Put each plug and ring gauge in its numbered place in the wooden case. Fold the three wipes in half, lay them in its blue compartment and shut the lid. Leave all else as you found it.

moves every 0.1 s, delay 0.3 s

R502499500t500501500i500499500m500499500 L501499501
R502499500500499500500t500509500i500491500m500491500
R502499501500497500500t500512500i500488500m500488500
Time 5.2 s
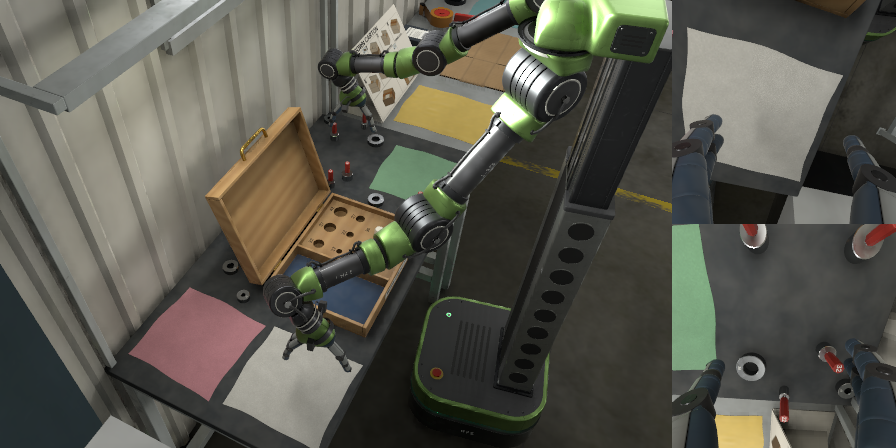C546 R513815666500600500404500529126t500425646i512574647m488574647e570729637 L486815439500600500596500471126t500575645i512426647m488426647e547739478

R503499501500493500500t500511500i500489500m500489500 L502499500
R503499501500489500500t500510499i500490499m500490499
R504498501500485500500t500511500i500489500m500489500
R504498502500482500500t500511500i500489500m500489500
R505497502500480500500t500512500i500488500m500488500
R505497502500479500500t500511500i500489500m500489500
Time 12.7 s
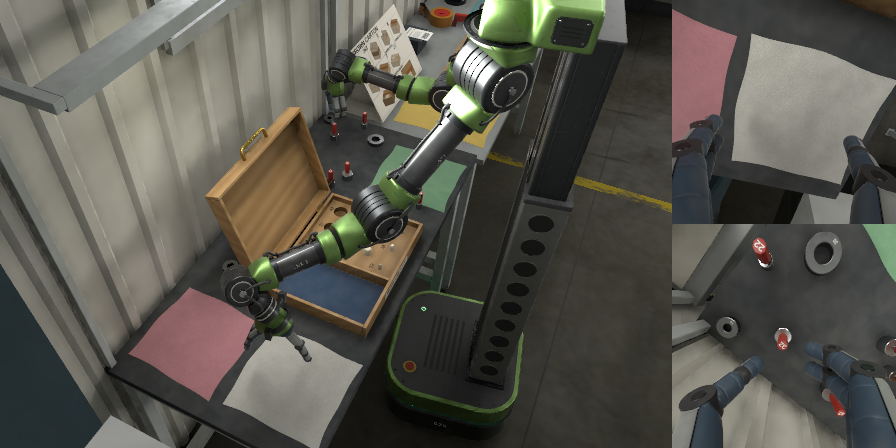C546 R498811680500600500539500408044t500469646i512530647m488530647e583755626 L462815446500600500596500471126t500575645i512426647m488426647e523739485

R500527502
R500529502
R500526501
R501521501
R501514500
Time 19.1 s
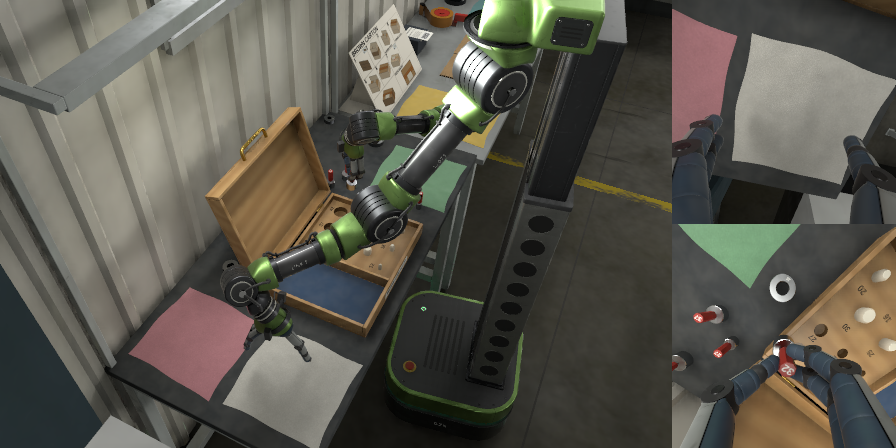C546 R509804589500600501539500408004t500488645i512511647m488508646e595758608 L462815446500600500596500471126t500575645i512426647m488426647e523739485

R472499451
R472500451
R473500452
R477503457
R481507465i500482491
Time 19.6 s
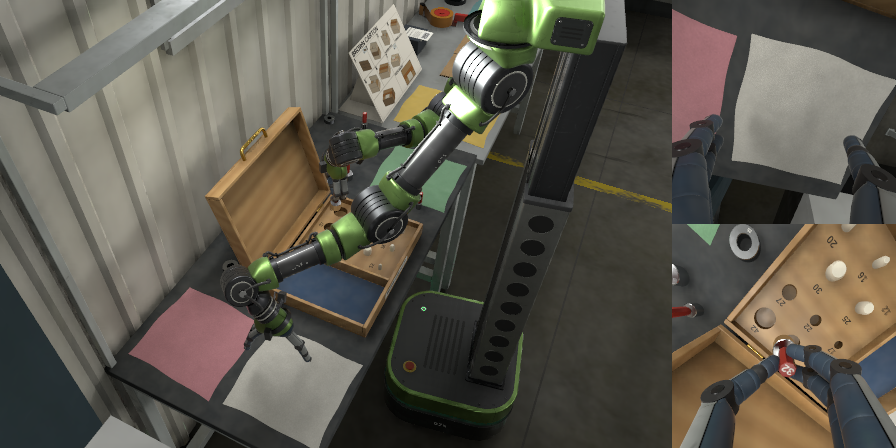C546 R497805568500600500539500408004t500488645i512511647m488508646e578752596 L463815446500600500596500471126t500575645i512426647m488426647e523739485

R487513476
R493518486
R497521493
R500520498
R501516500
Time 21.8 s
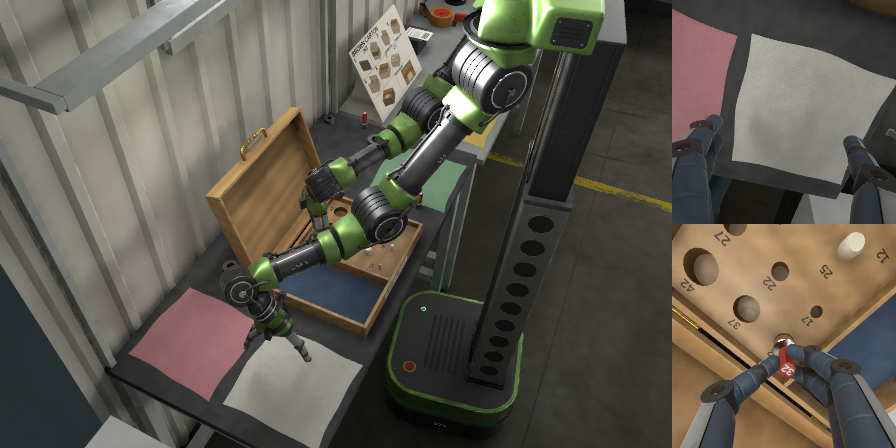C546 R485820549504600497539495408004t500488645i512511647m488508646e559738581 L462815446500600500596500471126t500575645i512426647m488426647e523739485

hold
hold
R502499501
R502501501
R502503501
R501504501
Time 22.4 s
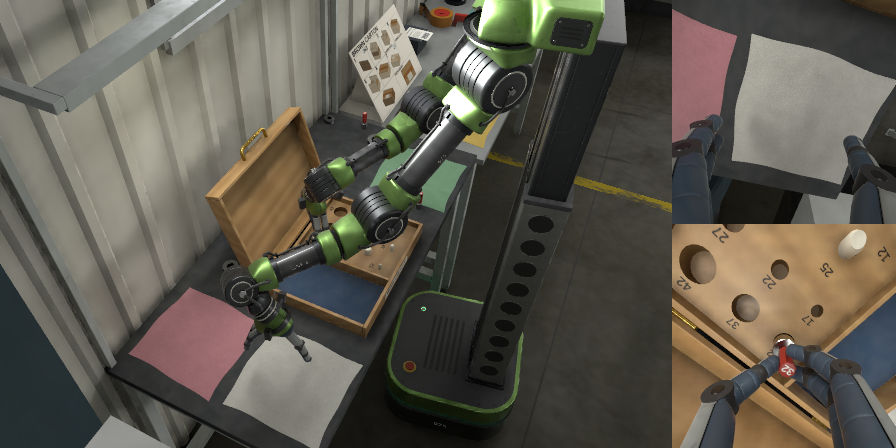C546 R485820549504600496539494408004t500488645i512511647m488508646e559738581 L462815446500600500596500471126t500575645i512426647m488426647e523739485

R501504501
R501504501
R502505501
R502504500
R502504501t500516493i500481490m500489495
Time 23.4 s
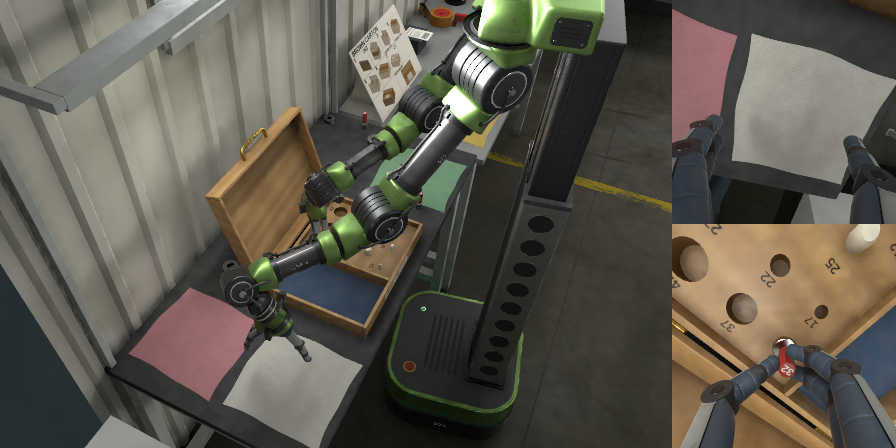C546 R485824549504600496539494408004t500488645i512511646m488508646e557736580 L462815446500600500596500471126t500575645i512426647m488426647e523739485

R502501501
hold
hold
R501499501
R502499501
hold
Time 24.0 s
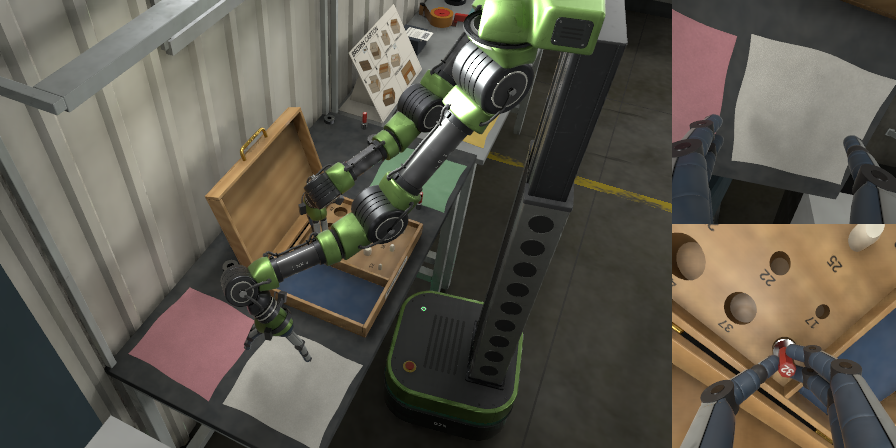C546 R485825549504600496539495408004t500488645i512511646m488508646e556735579 L463815446500600500596500471126t500575645i512426647m488426647e523739485

R502499501
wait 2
Rt500513495i500485493m500491497
Rt500505498i500494498m500497499
Rt500499500i500501500m500501500
Rt500498500i500502500m500502500
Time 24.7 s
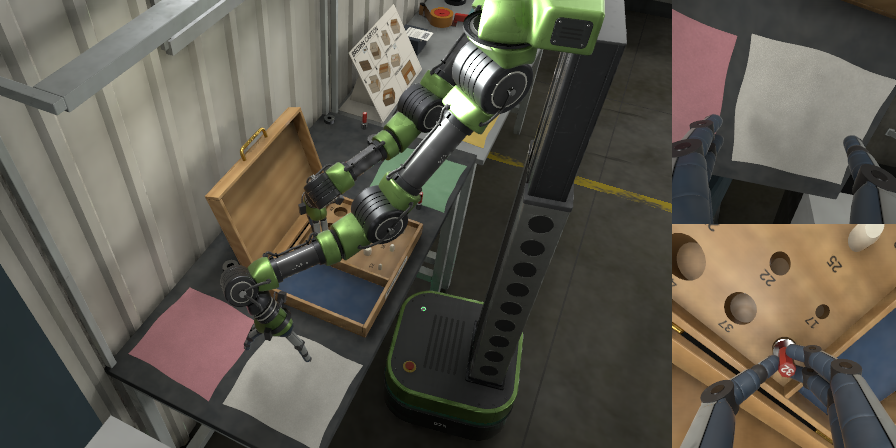C546 R485825549504600496539495408005t500487645i512512647m488508646e557736579 L463815446500600500596500471126t500575645i512426647m488426647e523739485

Rt500497500i500503500m500503500
Rt500496500i500503500m500504500
Rt500488500i500511499m500515500
R502499501t500487500i500515499m500520500
Ri500512500m500515500
R502499501m500507500
hold
R502496501
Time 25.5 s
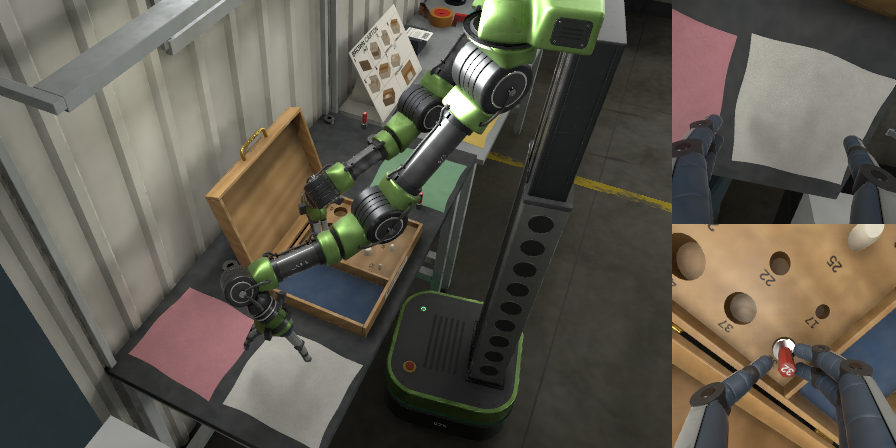C546 R485825549504600496539494408028t500476645i512522646m488521646e557736579 L462815446500600500596500471126t500575645i512426647m488426647e523739485

R502493501
R502487501
R501481501
R501477501
R501476501
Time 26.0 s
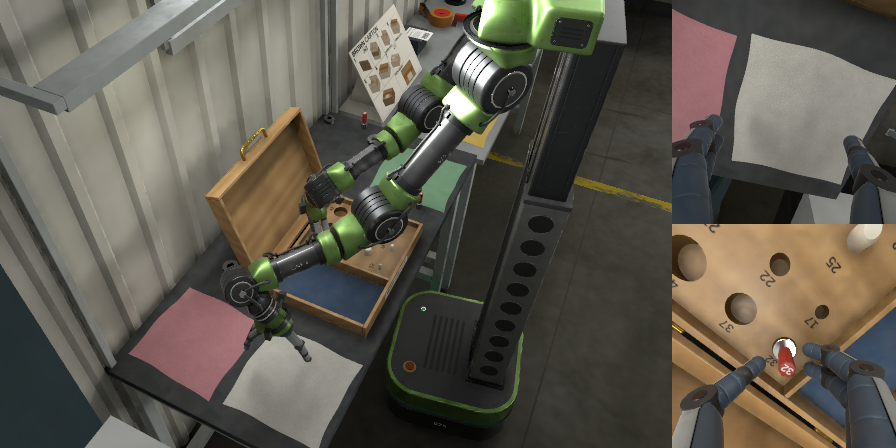C546 R485825549504600496539494408039t500471645i512528647m488528646e557736580 L462815446500600500596500471126t500575645i512426647m488426647e523739485

R502479501
R502484501
R502491501
hold
hold
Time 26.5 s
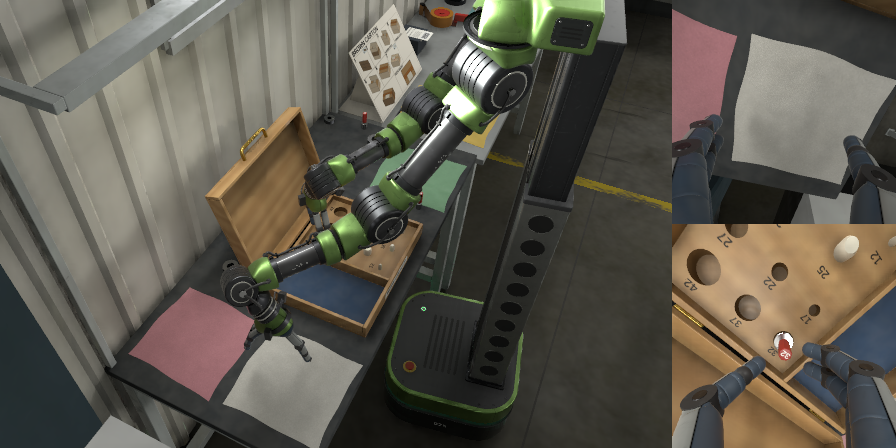C546 R485816549504600496539494408040t500471645i512528647m488528646e560739582 L463815446500600500596500471126t500575645i512426647m488426647e523739485

hold
hold
R504498504
R508497509501500501500
R515496518
R521494525502500502500
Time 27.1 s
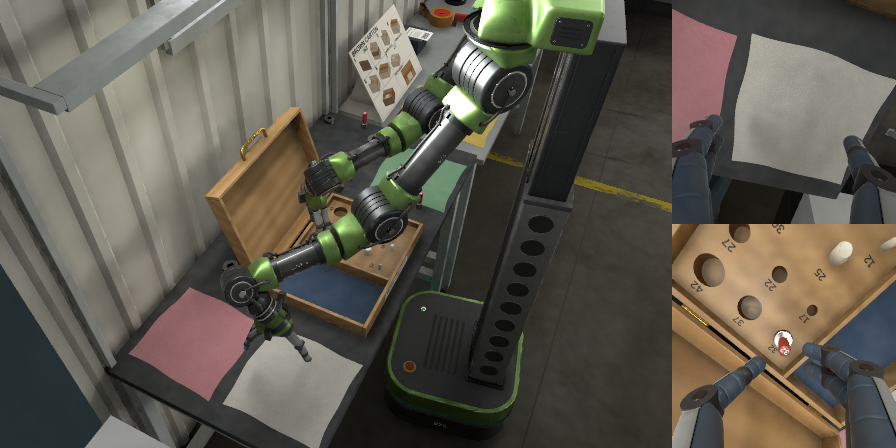C546 R485814549504600496539494408040t500471645i512528647m488528646e561740582 L462815446500600500596500471126t500575645i512426647m488426647e523739485

R527493533502500502500
R531492539502500502500
R532493543502500502500
R530494545502500502500
R527496547
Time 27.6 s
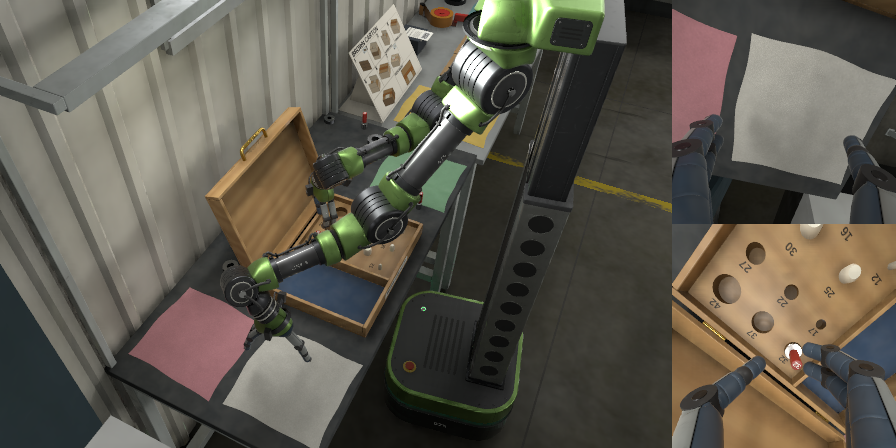C546 R491812556502600498539497408040t500471645i512528647m488528646e569747588 L462815446500600500596500471126t500575645i512426647m488426647e523739485

R524497548
R522498550
R521499551501500500500
R520499552
R520500552
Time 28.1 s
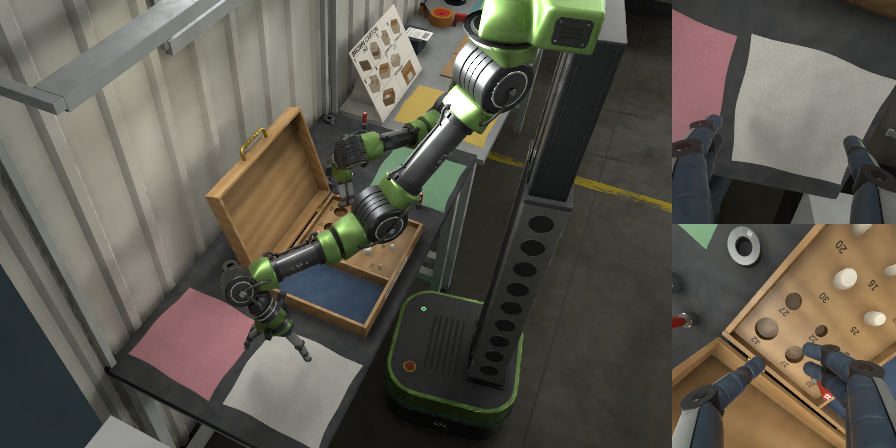C546 R502810575500600499539499408040t500471645i512528647m488528646e585756601 L463815446500600500596500471126t500575645i512426647m488426647e523739485

R518500551
R517500551
R511501551
R505502551
R497503551
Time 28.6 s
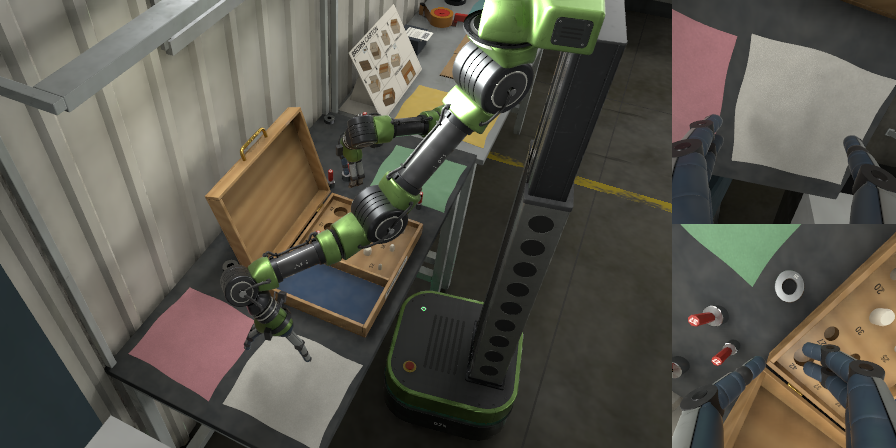C546 R510810596500600500539500408040t500471645i512528647m488528646e599759610 L463815446500600500596500471126t500575645i512426647m488426647e523739485

R491504549
R489507543
R490510535
R493513524
R496515515
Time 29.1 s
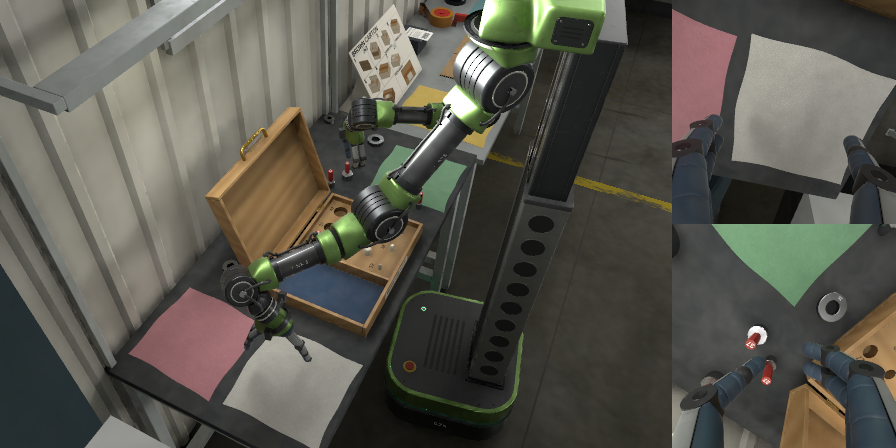C546 R511811620500600500539500408040t500471645i512528647m488528646e603759614 L463815446500600500596500471126t500575645i512426647m488426647e523739485

R499513507
R501510503
hold
hold
R501501501
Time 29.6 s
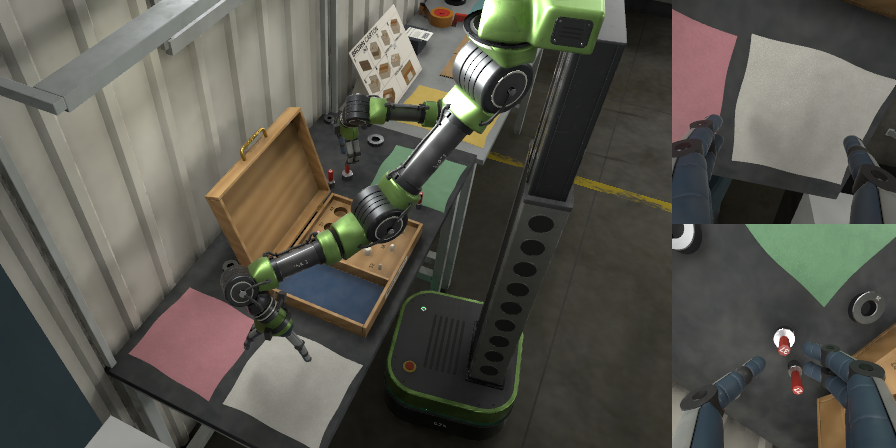C546 R508817628500600500539500408040t500471645i512528647m488528646e602759614 L463815446500600500596500471126t500575645i512426647m488426647e523739485

R501500501
hold
hold
R501502501
R501505500
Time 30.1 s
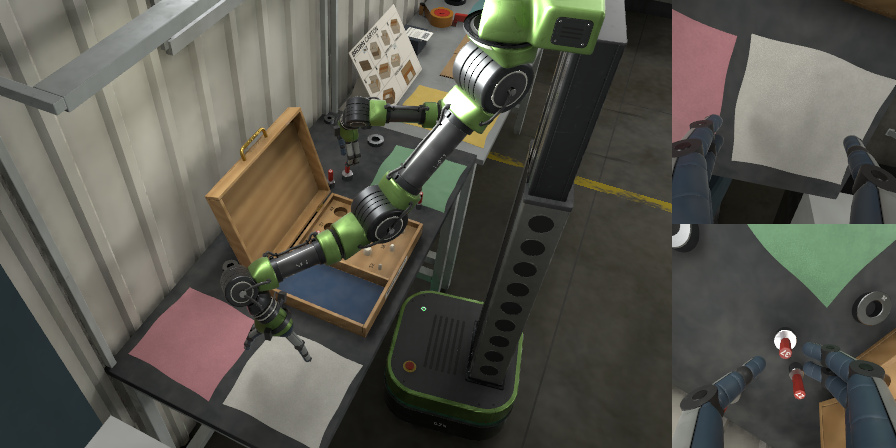C546 R508818628500600500539500408040t500471645i512528647m488528646e602759614 L463815446500600500596500471126t500575645i512426647m488426647e523739485

R501510500
R501514500
R501517501
R501517501
R501515501500501500500
R501511500
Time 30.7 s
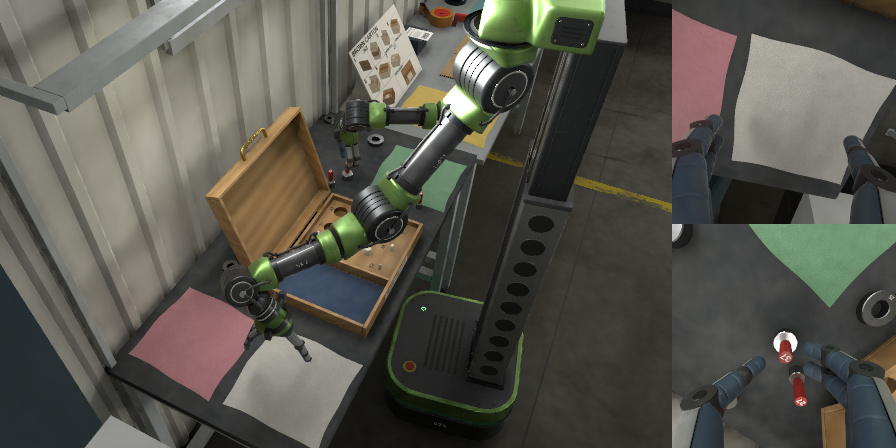C546 R508822628500600500539500408040t500471645i512528647m488528646e601759614 L463815446500600500596500471126t500575645i512426647m488426647e523739485

hold
hold
R501500501
hold
hold
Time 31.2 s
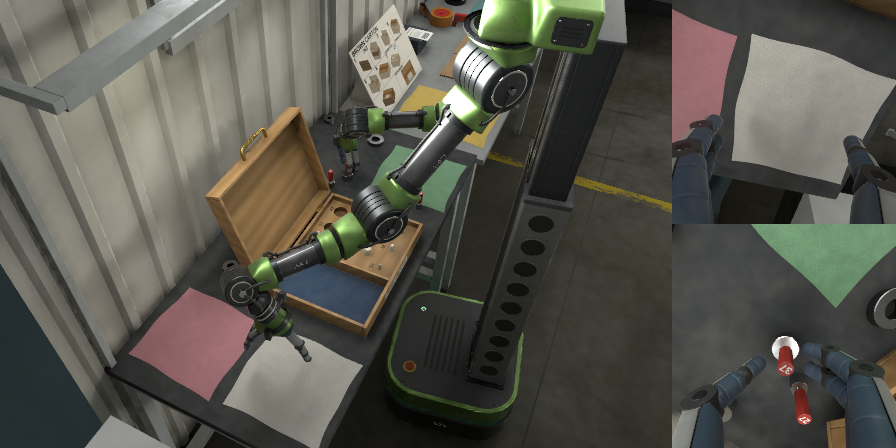C546 R508827628500600500539500408040t500471645i512528647m488528646e600759614 L463815446500600500596500471126t500575645i512426647m488426647e523739485

Rt500504500i500495500m500496500
hold
Ri500495500m500496500
Rt500504500i500495500m500496500
Rt500504500i500495500m500496500
Rt500504500i500495500m500496500
Rt500504500i500495500m500496500
Rt500504500i500495500m500496500
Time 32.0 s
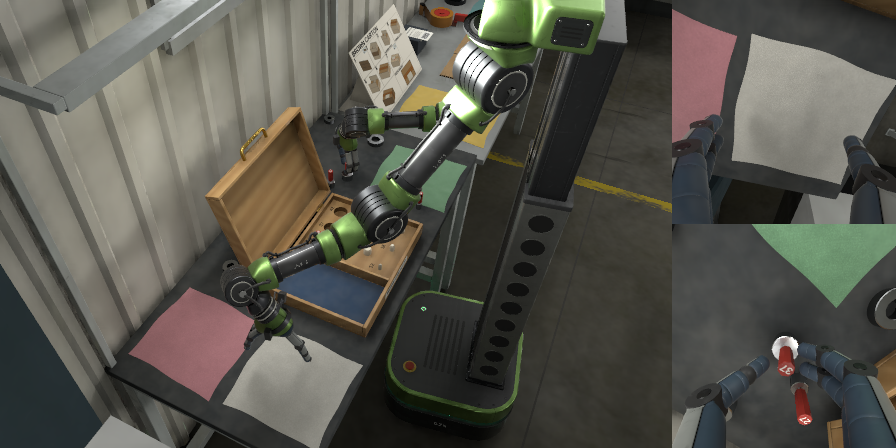C546 R508827628500600500539500408029t500476645i512522647m488523646e600759614 L463815446500600500596500471126t500575645i512426647m488426647e523739485

Rt500504500i500495500m500496500
Rt500504500i500495500m500496500
Rt500504500i500495500m500496500
Rt500504501i500498500m500496501
Rt500504501i500500499m500496501
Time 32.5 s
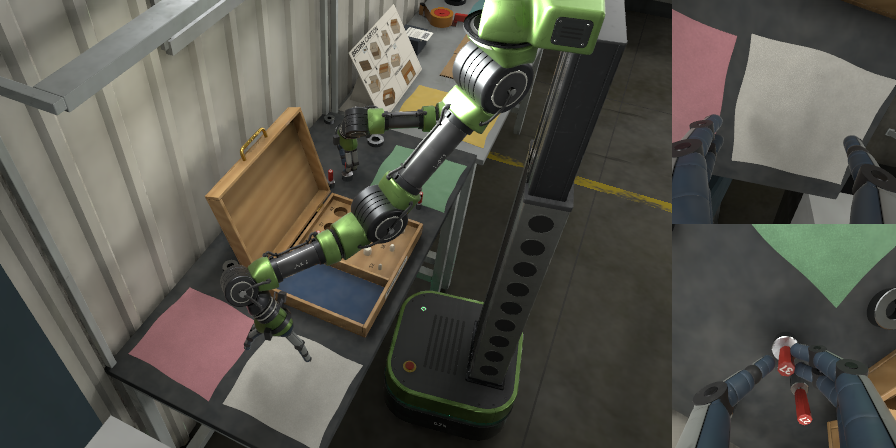C546 R508827628500600500539500408017t500482645i512515647m488518646e600759614 L463815446500600500596500471126t500575645i512426647m488426647e523739485

Rt500504500m500496500
Rt500499500m500494500
Rm500494499
Rt500501499i500501500m500499499
Rt500510496i500495498m500495497
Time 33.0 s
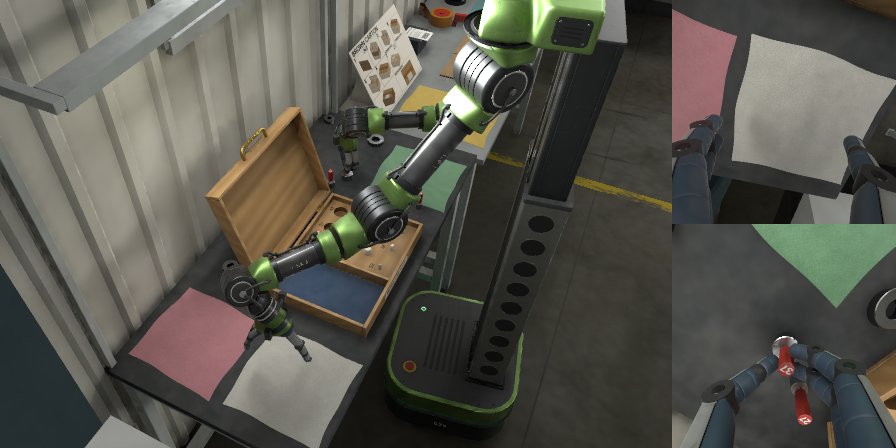C546 R508827628500600500539500408009t500486646i512515646m488512647e600759614 L463815446500600500596500471126t500575645i512426647m488426647e523739485

Rt500515494i500491497m500492496
Rt500515494i500490496m500491496
Rt500512495i500489496
Ri500488496m500492497
hold
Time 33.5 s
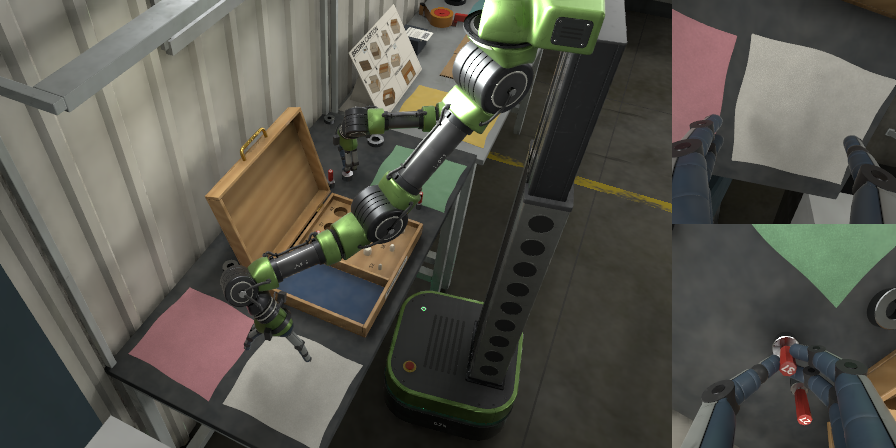C546 R508827628500600500539500408005t500489645i512515646m488509646e600759614 L462815446500600500596500471126t500575645i512426647m488426647e523739485

Rt500512495i500487495
hold
Rt500513494
Ri500486495m500493497
R501496501
R501491501t500514493i500485494
R501483501m500492497
R502475500i500484493
R502467500t500514493
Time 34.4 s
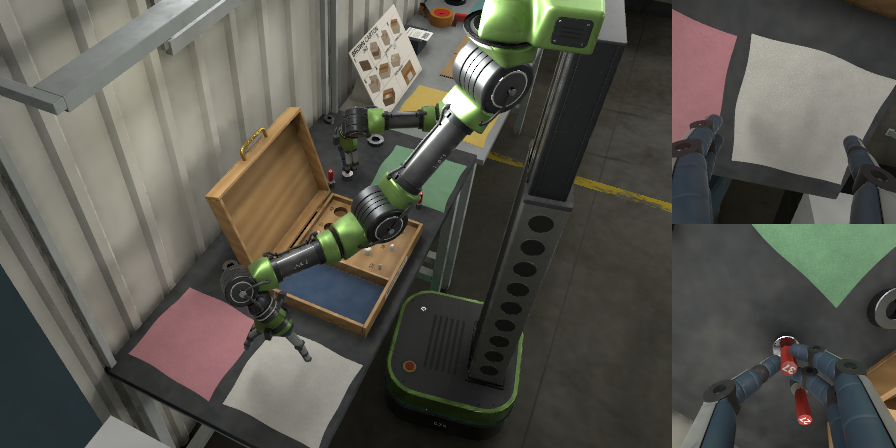C546 R508827628500600500539500408003t500490644i512515646m488507645e600759614 L463815446500600500596500471126t500575645i512426647m488426647e523739485

R501462500t500516493i500483493m500491496
R501461498m500492496
R500463494
R498470485i500482492
R496477475
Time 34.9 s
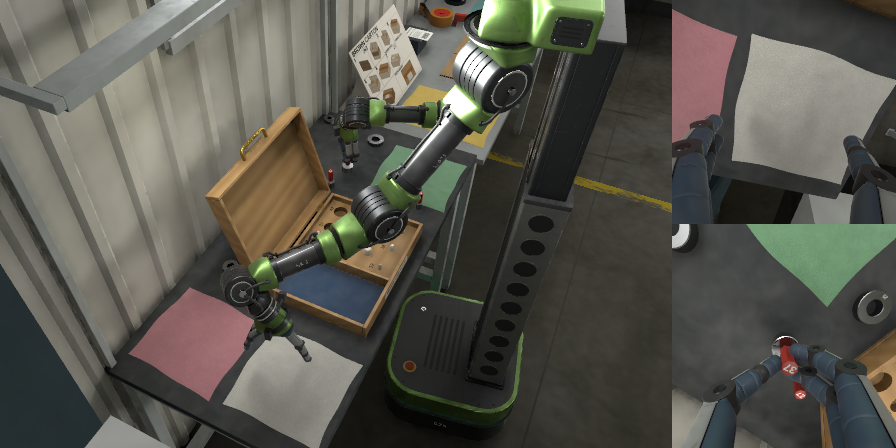C546 R508817628500600500539500408003t500490644i512515646m488506645e601759614 L463815446500600500596500471126t500575645i512426647m488426647e523739485

R493486463
R491492455
R491497450
R490498448
R490499448499499500500
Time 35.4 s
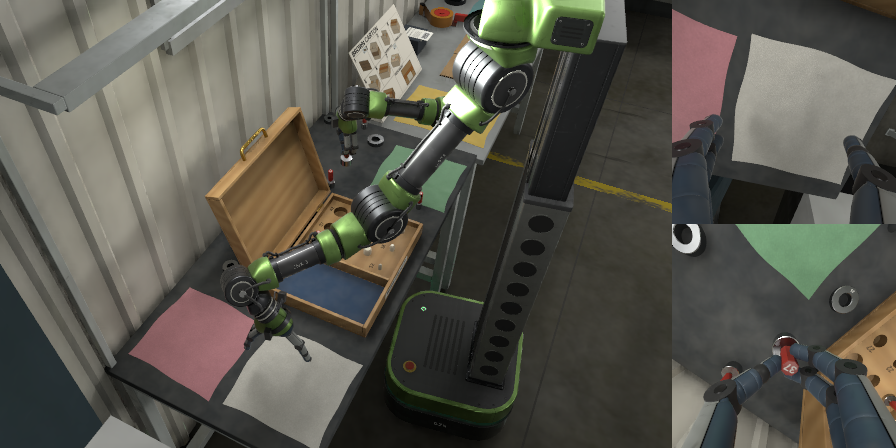C546 R506805620500600500539500408002t500491644i512515646m488505645e599759613 L463815446500600500596500471126t500575645i512426647m488426647e523739485

R490498448
R490498448
R490498447m500494497
R490498447
R490499448
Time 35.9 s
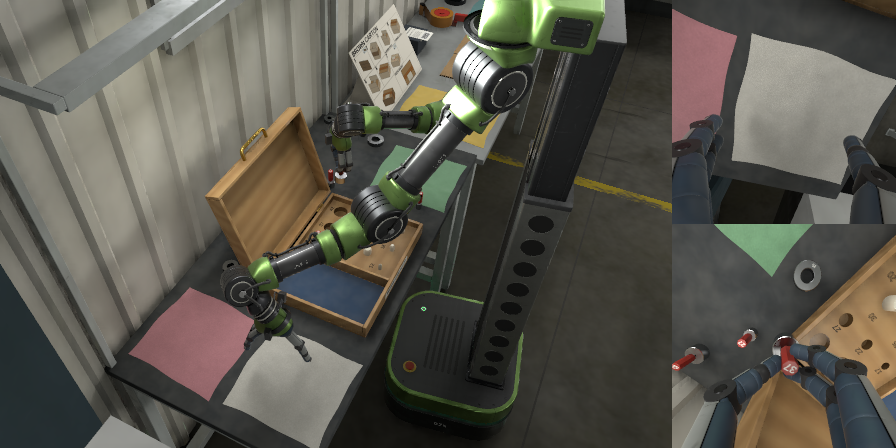C546 R501804596500600501539500408002t500491644i512515646m488505645e589757607 L462815446500600500596500471126t500575645i512426647m488426647e523739485

R490500450t500515493i500481491
R491502455
R493506464
R496511474
R498517485i500480491m500495499
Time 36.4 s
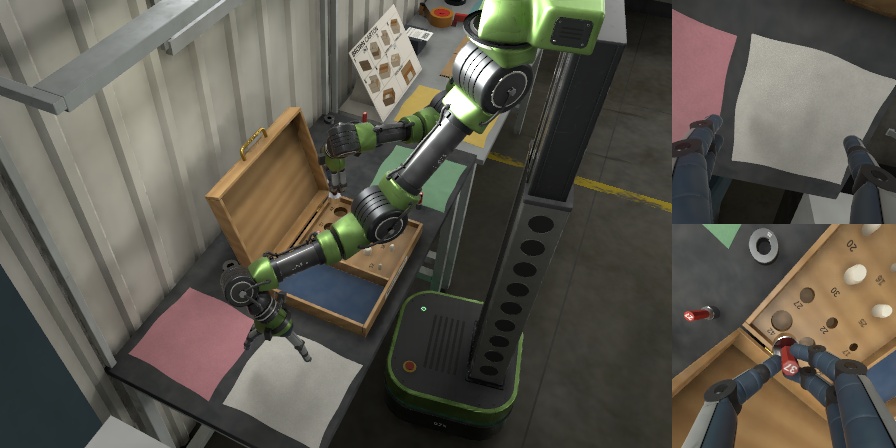C546 R496805574500600501539500408002t500491644i512515646m488505644e579753598 L462815446500600500596500471126t500575645i512426647m488426647e523739485

R500521493
R501522498
R501520500499500501500
R501515500
R502510500
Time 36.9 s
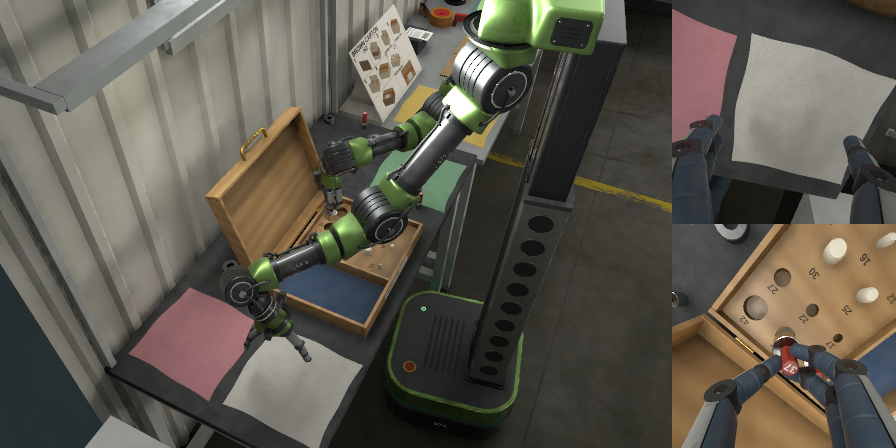C546 R494810565500600500539500408002t500491644i512515646m488505645e575751594 L462815446500600500596500471126t500575645i512426647m488426647e523739485

hold
hold
R501499501
R501499501
hold
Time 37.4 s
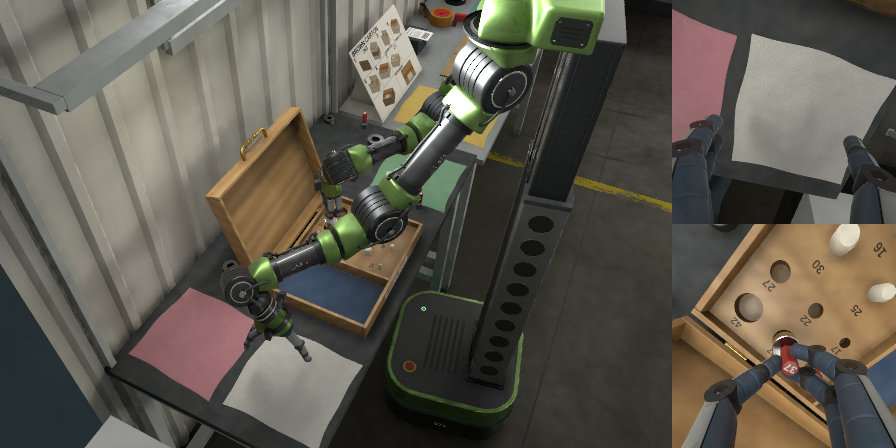C546 R494817565500600500539500408002t500491644i512515646m488505645e575751594 L462815446500600500596500471126t500575645i512426647m488426647e523739485

hold
R501500501
R500501502499500499500
R499503503497500498500
R498505504496500498500
R499505504496500498500
R500504504t500514493i500479490m500496498
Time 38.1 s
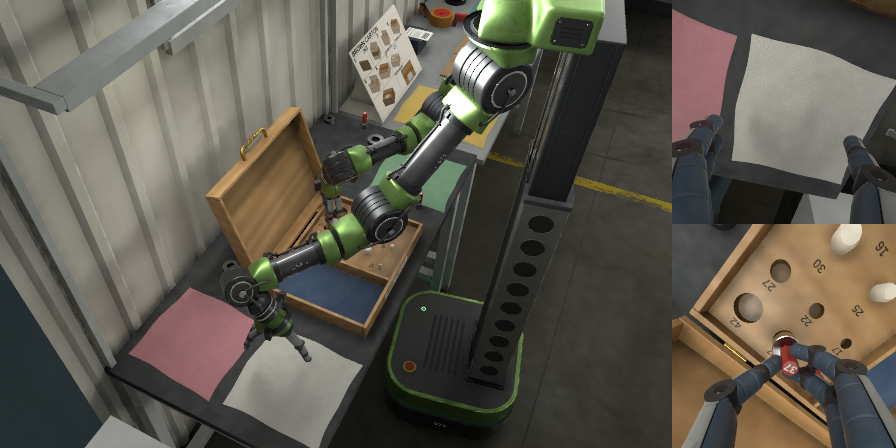C546 R494818565501600498539498408002t500491644i512515646m488505645e574751594 L463815446500600500596500471126t500575645i512426647m488426647e523739485

hold
R501499501499500500500
hold
hold
R501499501
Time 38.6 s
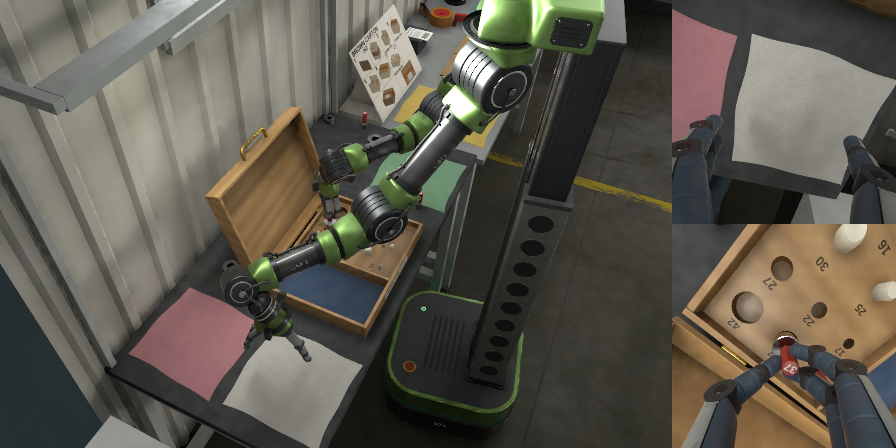C546 R493820566503600495539494408002t500491644i512515646m488505645e574750595 L462815446500600500596500471126t500575645i512426647m488426647e523739485

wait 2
R501500501
R501501500
R501503500
R502504500
R502504501
R502504501i500479489m500497499
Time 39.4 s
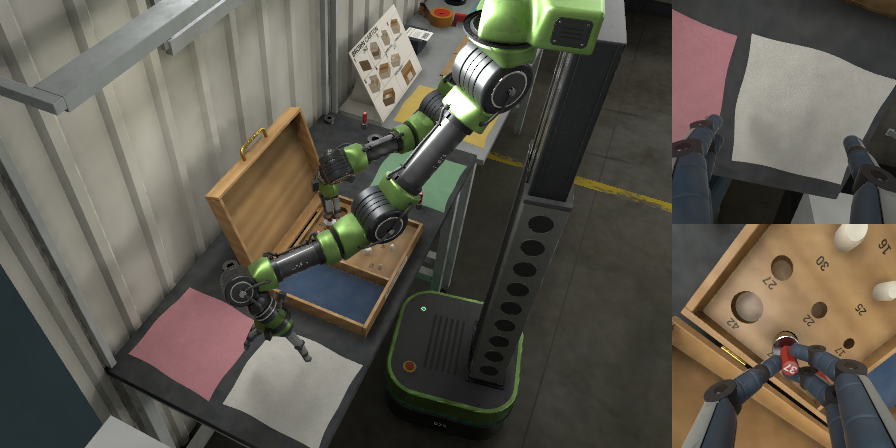C546 R493820566503600494539494408002t500491644i512515646m488505645e573750595 L462815446500600500596500471126t500575645i512426647m488426647e523739485

R502504501
R501504501
R501504501
R501505501
R501505501
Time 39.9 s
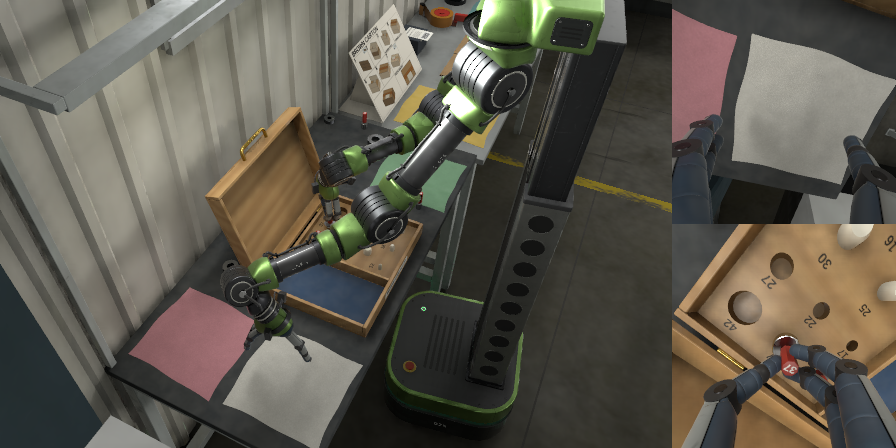C546 R493823566503600494539494408002t500491644i512515646m488505645e573750594 L462815446500600500596500471126t500575645i512426647m488426647e523739485

R502504500
R502504500
R502503500
hold
R501498501
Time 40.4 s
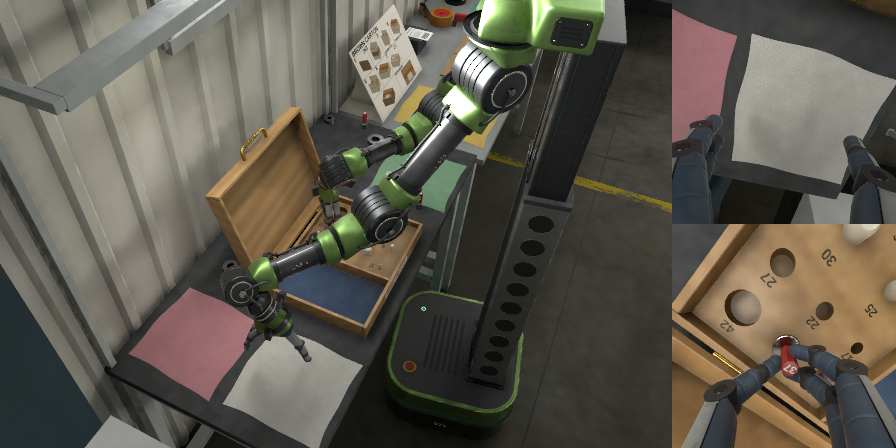C546 R493825566503600494539494408002t500491644i512515646m488505645e573750594 L462815446500600500596500471126t500575645i512426647m488426647e523739485

hold
hold
hold
hold
R502499501
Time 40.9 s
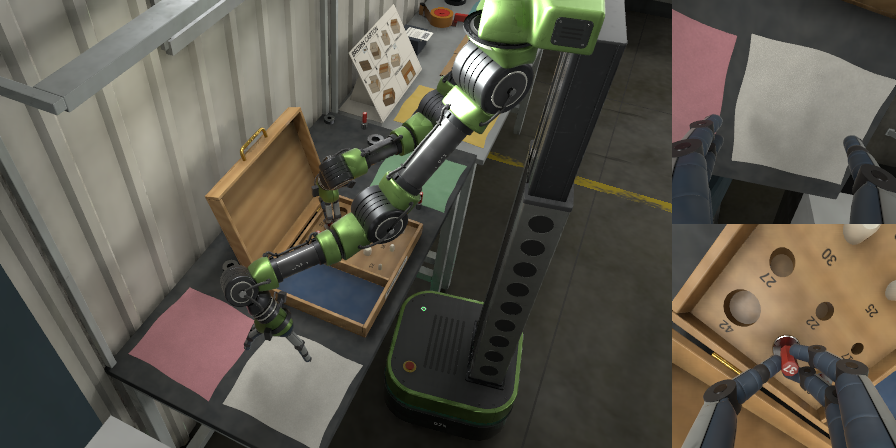C546 R493825566503600494539494408002t500491644i512515646m488505645e573750594 L462815446500600500596500471126t500575645i512426647m488426647e523739485

Rt500509496i500486494m500498499
Rt500502499i500496499m500499500
Rt500499500i500501500m500501500
Rt500498500i500502500m500503500
Rt500497500i500503500m500504500
R502500501t500494500i500505500m500509501
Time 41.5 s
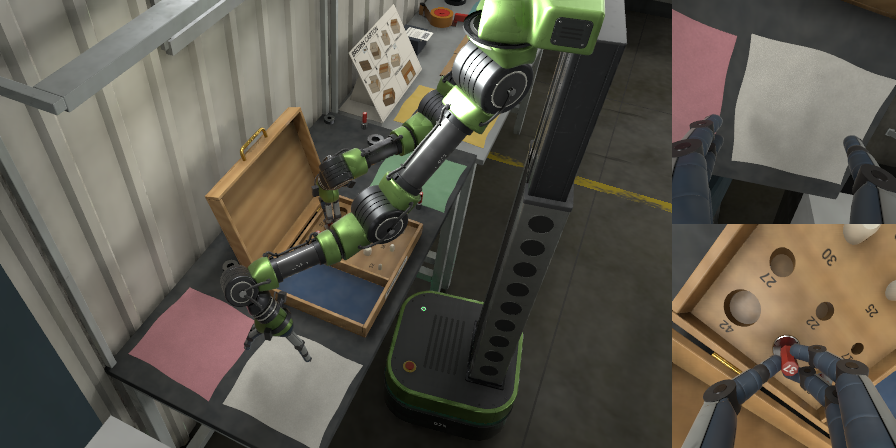C546 R493825566502600494539494408003t500490644i512515646m488505645e573750594 L463815446500600500596500471126t500575645i512426647m488426647e523739485

Rt500485501i500515500m500521501
Rt500485501i500516500m500525501
Ri500509500m500523500
Rt500494500i500501500m500508500
R501498500i500496500m500500501
